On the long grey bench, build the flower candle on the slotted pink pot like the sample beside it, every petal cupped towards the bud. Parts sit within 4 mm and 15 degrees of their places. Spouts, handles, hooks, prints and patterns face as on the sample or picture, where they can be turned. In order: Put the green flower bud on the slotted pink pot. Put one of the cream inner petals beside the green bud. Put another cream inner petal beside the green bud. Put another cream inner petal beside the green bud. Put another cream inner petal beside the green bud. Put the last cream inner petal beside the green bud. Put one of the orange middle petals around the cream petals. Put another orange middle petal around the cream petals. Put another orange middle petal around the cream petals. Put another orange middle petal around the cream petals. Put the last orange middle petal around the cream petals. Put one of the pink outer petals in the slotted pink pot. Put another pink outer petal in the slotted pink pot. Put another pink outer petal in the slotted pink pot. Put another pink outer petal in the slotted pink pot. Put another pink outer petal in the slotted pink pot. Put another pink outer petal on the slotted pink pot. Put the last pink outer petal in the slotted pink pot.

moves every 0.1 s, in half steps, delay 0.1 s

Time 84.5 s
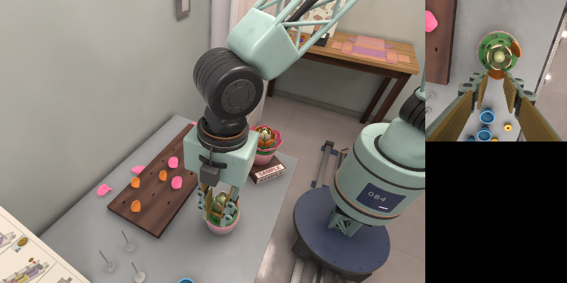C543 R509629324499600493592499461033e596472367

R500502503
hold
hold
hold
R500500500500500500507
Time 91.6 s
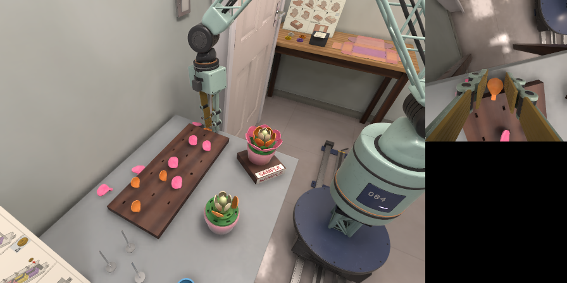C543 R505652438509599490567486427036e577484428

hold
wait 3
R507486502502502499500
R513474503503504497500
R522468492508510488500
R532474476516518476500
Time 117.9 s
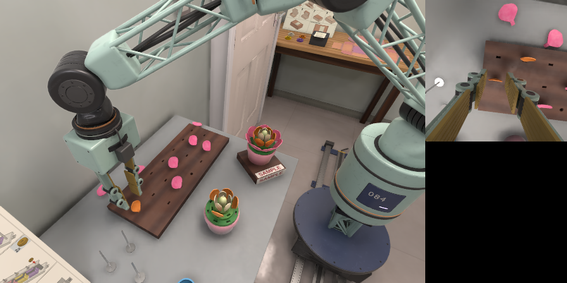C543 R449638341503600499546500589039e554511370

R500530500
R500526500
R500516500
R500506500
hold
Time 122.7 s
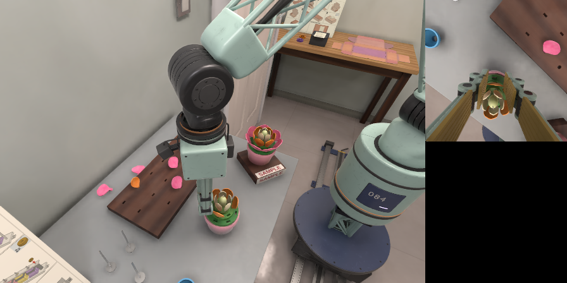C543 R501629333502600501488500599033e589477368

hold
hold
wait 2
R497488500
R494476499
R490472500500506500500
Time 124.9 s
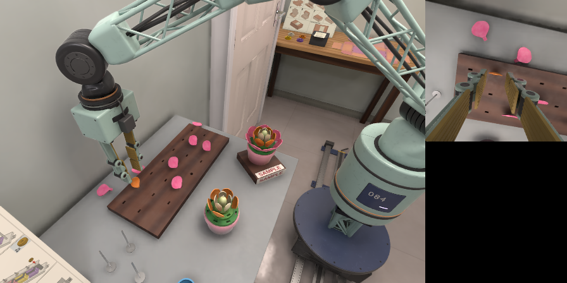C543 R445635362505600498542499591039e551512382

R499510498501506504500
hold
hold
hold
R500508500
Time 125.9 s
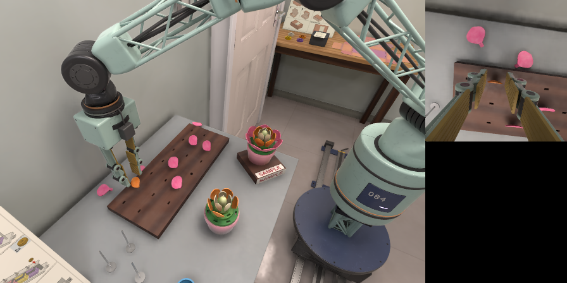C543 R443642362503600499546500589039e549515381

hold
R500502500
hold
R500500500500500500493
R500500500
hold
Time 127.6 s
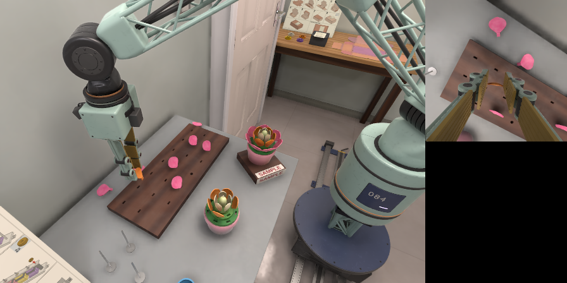C543 R450630359501600500501500600033e556505380

R594462451503424500500
R595464452504424499500
R597464451503426497500
R599464450505426496500
R599464450505426496500
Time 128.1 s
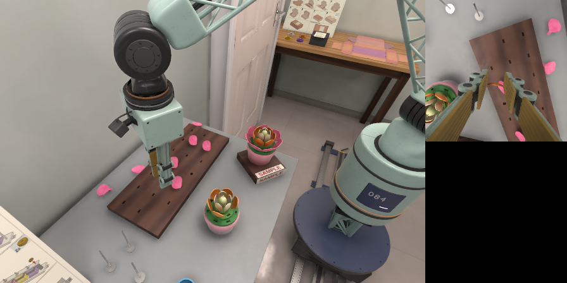C543 R475620346497600503436496577033e577485374

R600464448505428496500
R599468450505428493500
R597470448505426493500
R596472449505424493500
R597474451508424494500
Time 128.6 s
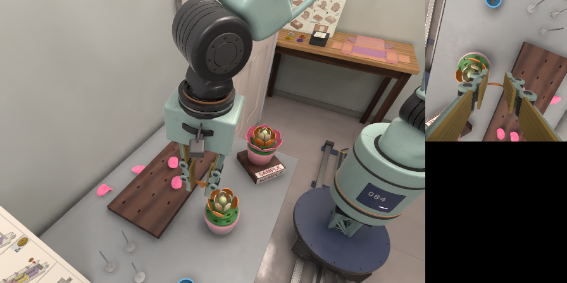C543 R504611332494600506401493512033e603468368

R588482453508424494500
R579492458506426492500
R558514470506434492500
R533538483505444493500
R509566495503458495500
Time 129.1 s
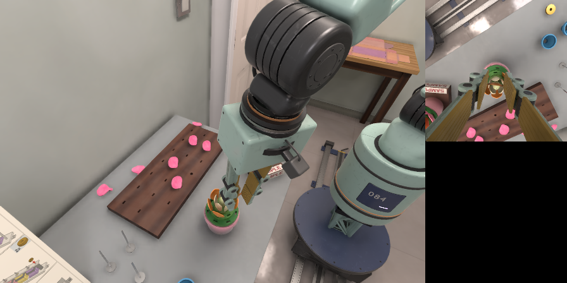C543 R522612323492599509413497450033e614463365

R498576504501472494500
R495566507500486497500
R495540507
R498514501
R500506500
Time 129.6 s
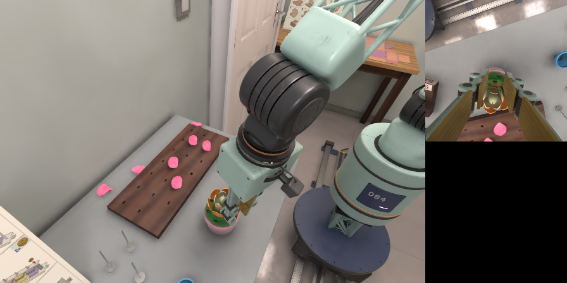C543 R521626324493599509421500439033e607467362

hold
hold
R498506501499500498500
R497510503497498497500
R497514503497498497500
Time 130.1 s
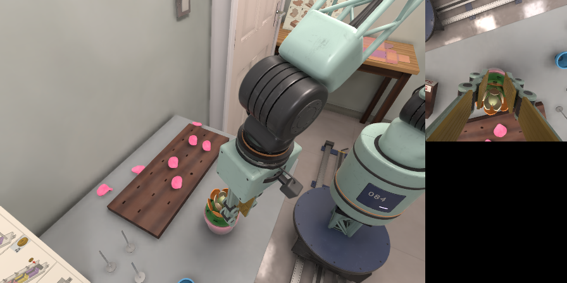C543 R521627324493599508421500439033e607467362

R498510504496500498500
R497508503495502497500
R497504503493500495500
R497504503493500495500
R498502504493500495500
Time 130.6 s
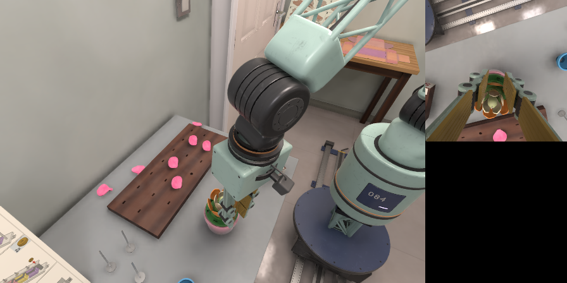C543 R520629325497600504421500439033e604469363

R498502501495500497500
hold
hold
hold
R500500500500500500507
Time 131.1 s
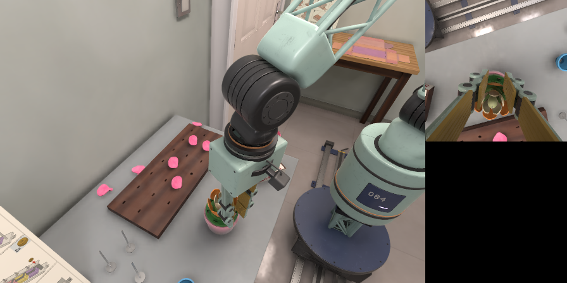C543 R520629325499600501421500439033e603469364

hold
hold
hold
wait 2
R503484497
R506466495500500500510
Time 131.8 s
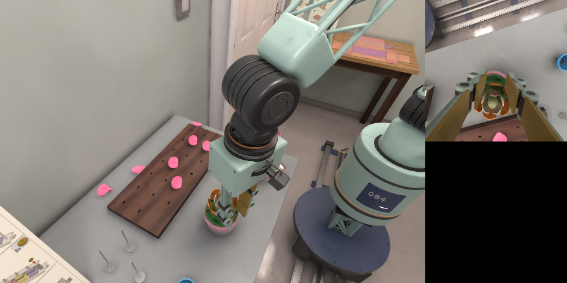C543 R520629325499600501421500439040e603469364

R508436491
R505418491
R499422498
R485444510
R456480531503502500500
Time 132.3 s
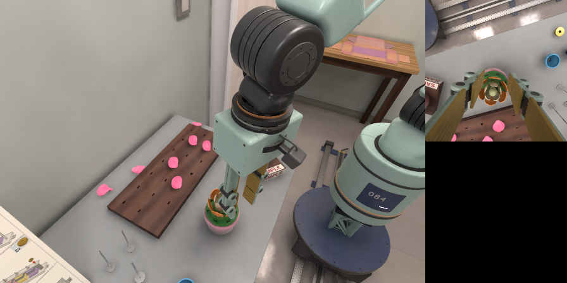C543 R520611324498600501421499439050e611463368

R430508553506502501500
R407532569507504502500
R398542577507504505500
R394546579507504505500
R394548579506504508500
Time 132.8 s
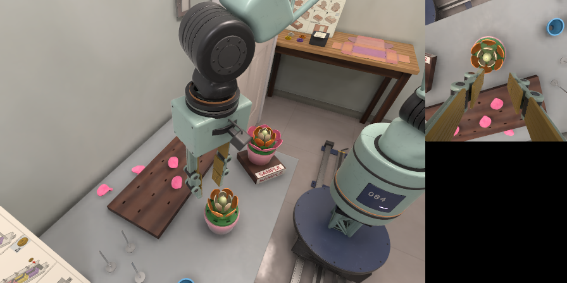C543 R498617341497600505419501441050e595472372

R394550579508504509500
R397550580508502509500
R396552578509502508500
R394554579509504508500
R396552578508504509500
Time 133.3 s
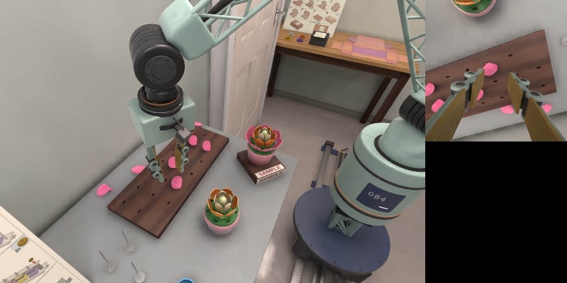C543 R473629359495599510418502443050e578484376

R396552578508502509500
R399550576508502509500
R405550571508502509500
R422542559506502511500
R440534544505502509500
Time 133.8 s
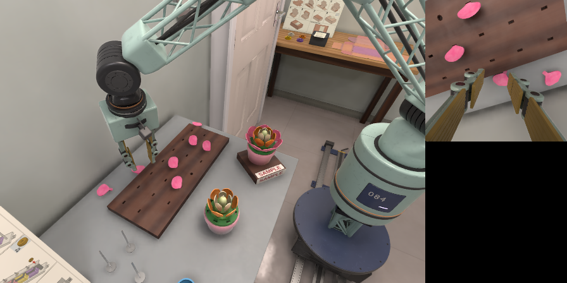C543 R446643380492598515416502446050e556505383

R466524525
R483522511
R495512504502500506500
hold
hold
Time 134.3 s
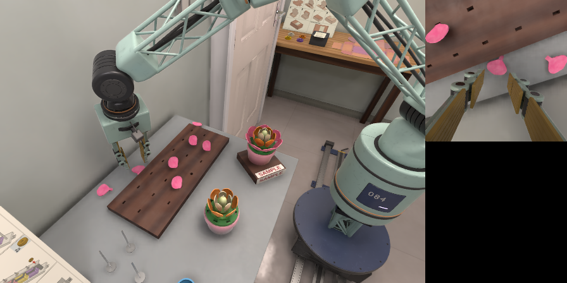C543 R441647383489598517415500447050e553509384

hold
R500506500
R500512500
R500522500
R501524502
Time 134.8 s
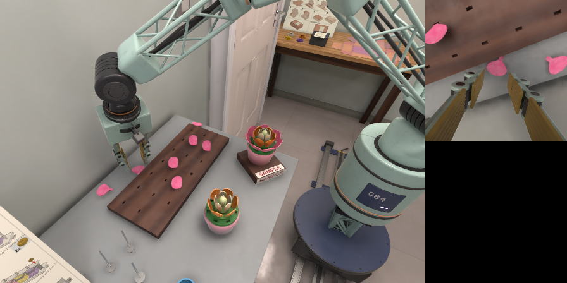C543 R441649383489598517416500446050e553509384

R498520501
R498512501
hold
hold
R500500500
hold
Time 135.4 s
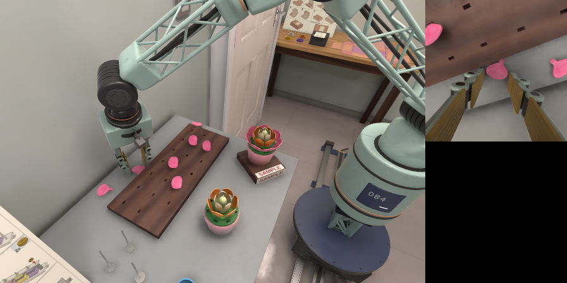C543 R441652383489598517416500446050e552511384

R500500500500500500494
hold
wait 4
R500500500500500500503
hold
hold
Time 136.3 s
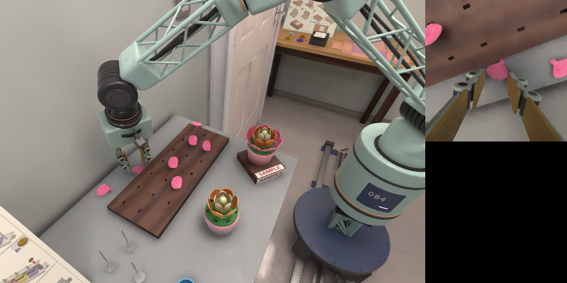C543 R441652383489598517416500446044e552511384

hold
hold
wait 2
R500500500500500500496
hold
hold
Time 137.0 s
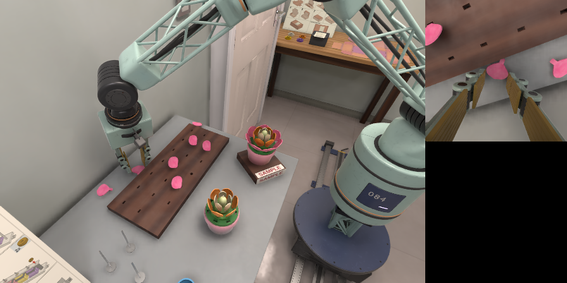C543 R441652383489598517416500446044e552511384

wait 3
R496490498
R493478495
R501462492
R513448487
R525422480
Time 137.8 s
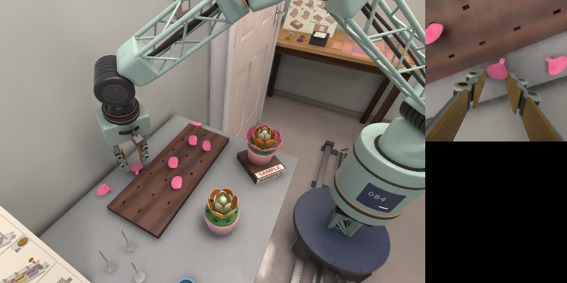C543 R441647382489598517416500446044e554507384

R532400473
R537386469
R536388468500500497500
R535404471
R534424472
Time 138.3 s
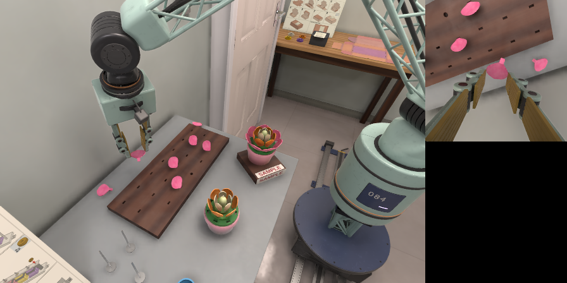C543 R449620375488598517416499446044e568492381

R529460476
R523496481
R512546490
R505580496
R500606500
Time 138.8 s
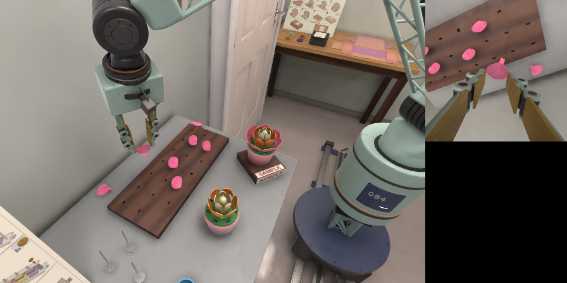C543 R455616370488598517416500446044e572489379

R500614500
R500602500
R500584500
R500556500
R500534500
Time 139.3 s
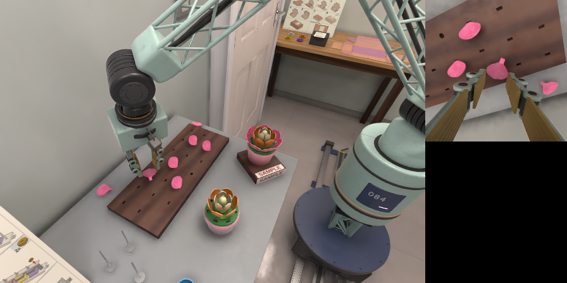C543 R455642370490598518416501446044e563498377

R502514499
hold
R500500500
hold
hold
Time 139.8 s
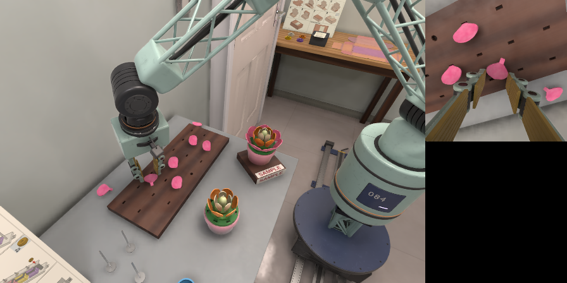C543 R455647370489598517416500446044e561500377

hold
R500500500500500500506
hold
hold
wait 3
R500486500
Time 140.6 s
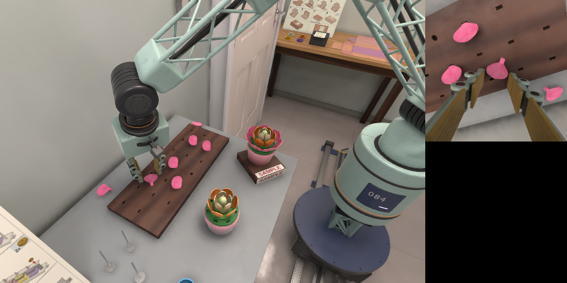C543 R455647370489598517416500446050e561500377

R500472500499502498500
R501466502492510496500
R498474504485520494503
R499486508477528491500
R501496507475530489500
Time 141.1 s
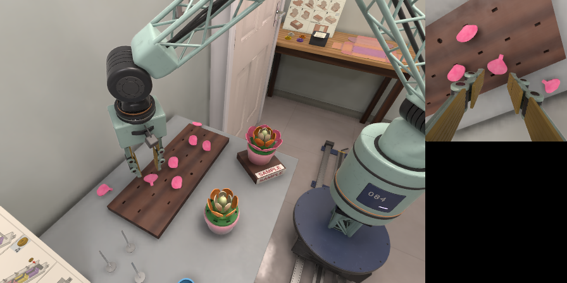C543 R455640371494599509410499457052e561499382

R499508506480524491500
R500514500488514495500
hold
R501506502
R500500500
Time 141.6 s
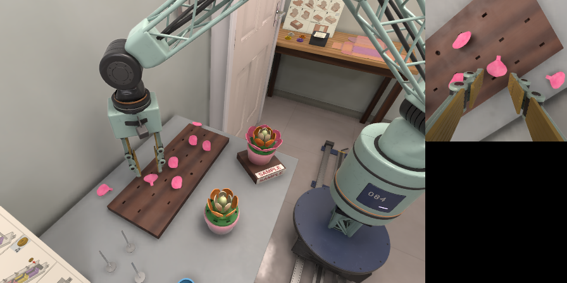C543 R455642372500600500405500469053e558501386

hold
hold
R500504500
R500512500
R500520500
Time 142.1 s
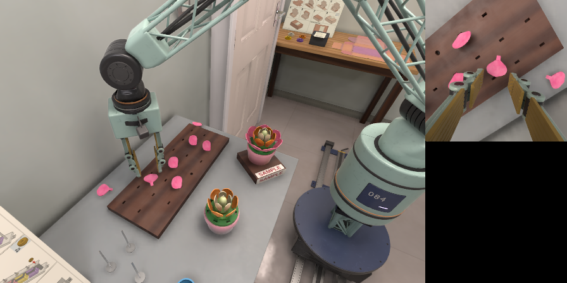C543 R455643372499600500405500468053e558502386

R500524500
R500520500
R500514500
hold
hold
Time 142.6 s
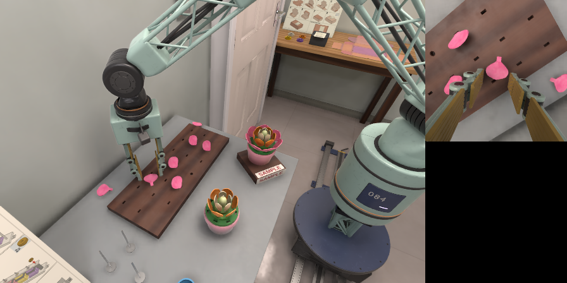C543 R455648372500600500405500468053e557504386

hold
hold
hold
hold
R500500500500500500492
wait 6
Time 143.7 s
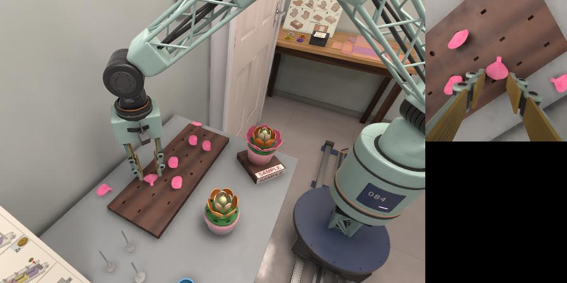C543 R455648372499600500405500468045e557503386

hold
R500500500500500500503
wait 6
R500500500500500500496
hold
hold
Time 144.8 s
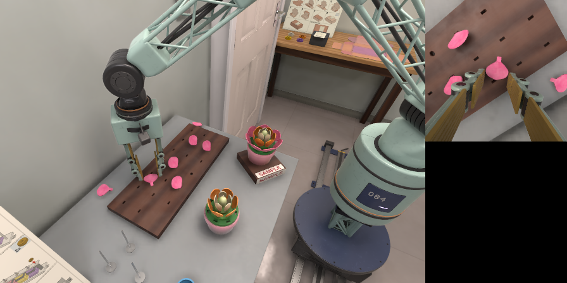C543 R455648372499600500405500468048e557503386

hold
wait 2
R500484500
R500466500
R500434500
R500414500499502498500
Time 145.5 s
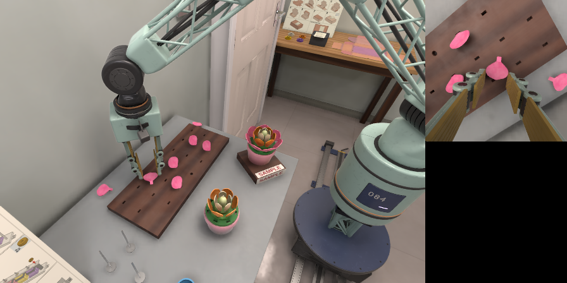C543 R455643372499600500405499468045e559500386

R504412499499504498500
R507428496500512497500
R521458488500532497500
R533484480499552496500
R545504473499568496500
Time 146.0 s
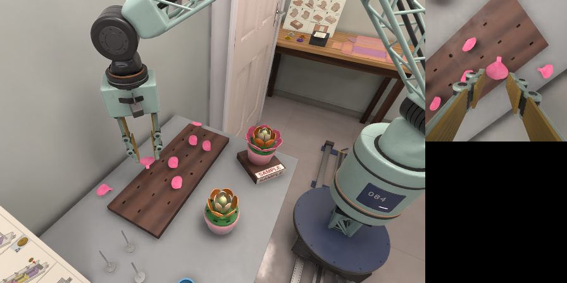C543 R458625370500600499401500484045e566493386

R550512472499576493500
R551520471499578493500
R551524471499578493500
R553526469501578492500
R553528469501580492500
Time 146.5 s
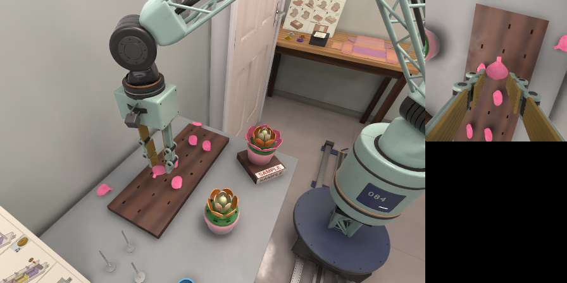C543 R470629363503600498411504545045e570489384

R554530471502580490500
R554530471502582490500
R553530469502582490500
R555532470502584490500
R554532468505582491500
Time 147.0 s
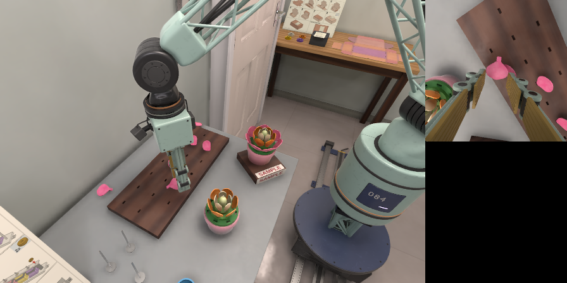C543 R486638355508600496473506596045e574486379

R553532469505580491500
R547530472505572491500
R540526480505562491500
R525526487502546493500
R512524493501528494500
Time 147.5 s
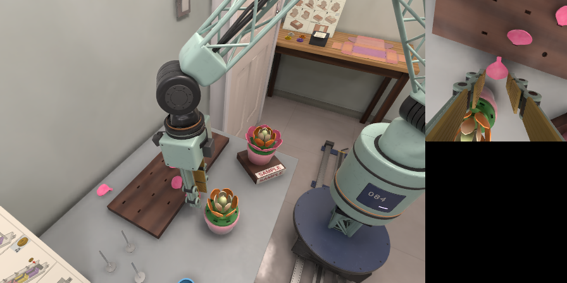C543 R498646348512599495538501593045e575486376

R500524500500514497500
R491524505
R491516505
hold
hold
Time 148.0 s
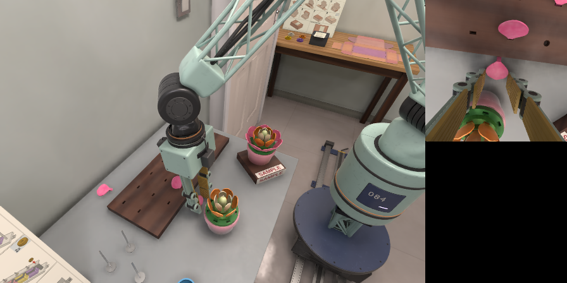C543 R497651348513599494546500589045e572489375

hold
hold
R498502501
R497502503
R494502502
R496498501
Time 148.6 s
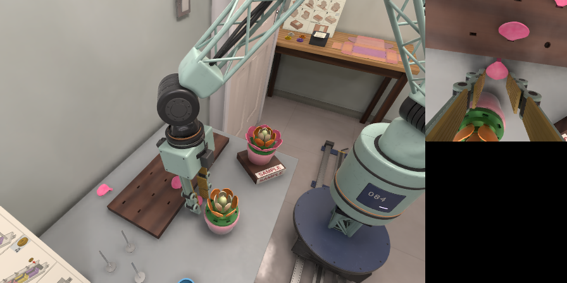C543 R497651348513599494546500589045e572489376

R497496503
R497492503
R495490504
R493490504
R493490504
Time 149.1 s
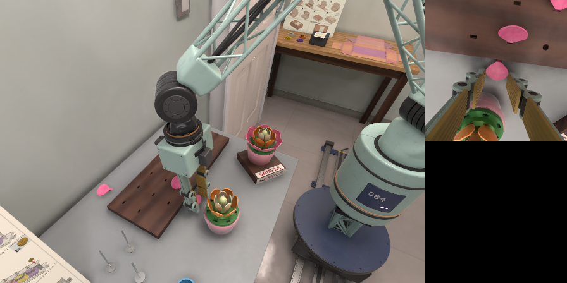C543 R496650349513599494546500589045e572489376

R493490504
R491490505
R489490506
R488492507
R489494506
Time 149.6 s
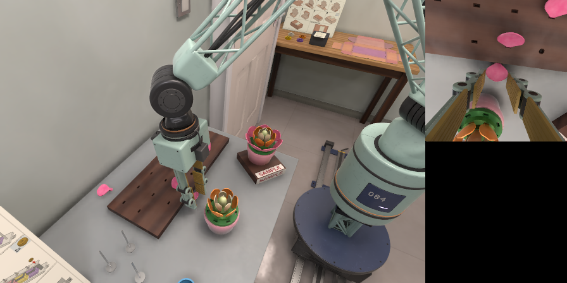C543 R494647350513599494546500589045e572489377

R493498504
hold
R500502500500500500500
hold
hold
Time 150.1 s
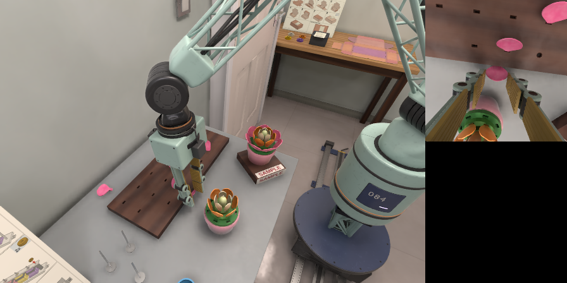C543 R492646351513599494546500589045e571489378

hold
R502486499
R506466495
R512434493
R516412492501498502500
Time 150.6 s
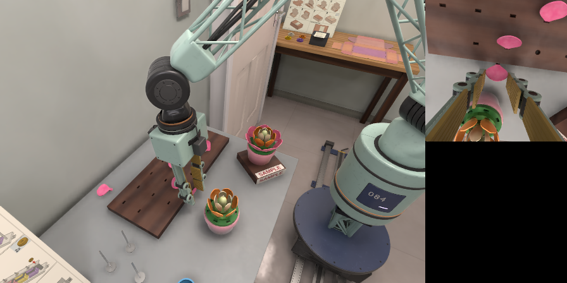C543 R493642350513599494546500589045e573488378

R522406489503496503500
R531414485501494504500
R558426470502490506500
R588434453505486509500
R607444441506484511500
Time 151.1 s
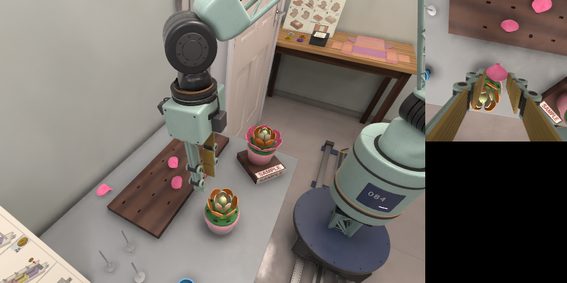C543 R506618343506600496540501592045e596470377

R609452441506484511500
R602466444505484509500
R591484450505486506500
R560516469503488503500
R530546483501492502500
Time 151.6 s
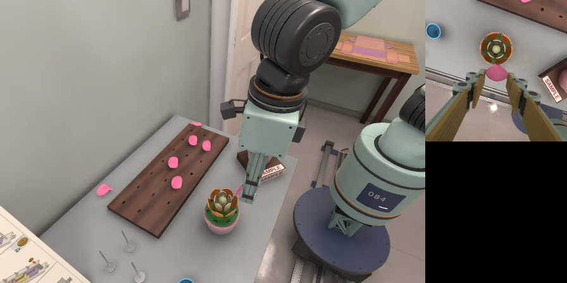C543 R531612331495600501527500596045e620458372

R503570495500496500500
R493576501
R490562503499498498500
R493540501
R498516501500500500500
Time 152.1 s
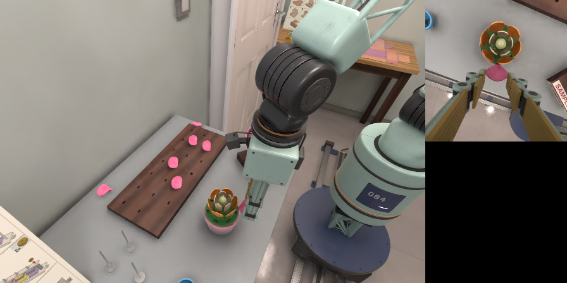C543 R530627330496600502524499597045e613463368

hold
R500498500
hold
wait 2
R498506501
R496512501
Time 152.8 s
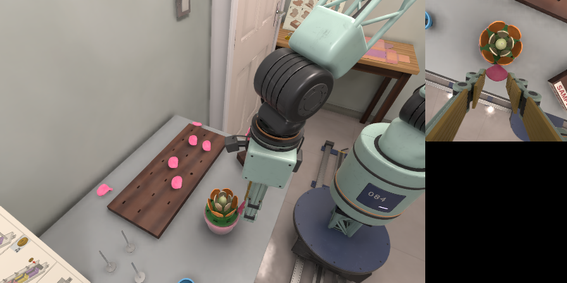C543 R530628330496600502525499597045e611464368

R496516501
R497512500500500497500
R497508503499500493500
R494506502498500488500
R494504502497500487500
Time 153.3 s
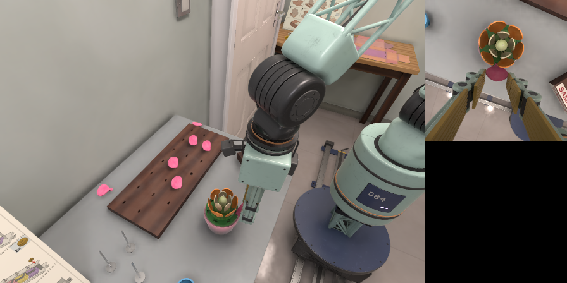C543 R529631331499600502525499597045e606466367

R496504501495500488500
R497502500496500493500
hold
R500500500
hold
